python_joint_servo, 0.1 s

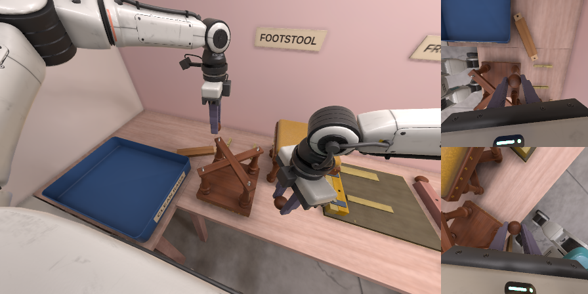R joints 110 26 -111 116 -78 72 -35, 369 -76 908, 0 0 -100, -87 -50 0, 36. L joints 117 28 -119 79 117 -81 143, 534 181 989, -1 0 -100, 98 17 -1, 36. Torso joints 342. Base. Camera 146 26 1312, 66 23 -72, 33 -94 0
right.servo_j([1.918, 0.447, -1.941, 2.016, -1.370, 1.252, -0.616])
right.gripper.move(0.036)
left.servo_j([2.043, 0.487, -2.069, 1.381, 2.035, -1.419, 2.495])
left.gripper.move(0.036)
torso.move(0.342)
base.move(0.000, 0.000, 0.000)

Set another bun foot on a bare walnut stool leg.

right.servo_j([1.928, 0.393, -1.885, 1.959, -1.321, 1.297, -0.955])
right.gripper.move(0.026)
left.servo_j([2.032, 0.493, -2.071, 1.390, 2.025, -1.403, 2.498])
left.gripper.move(0.026)
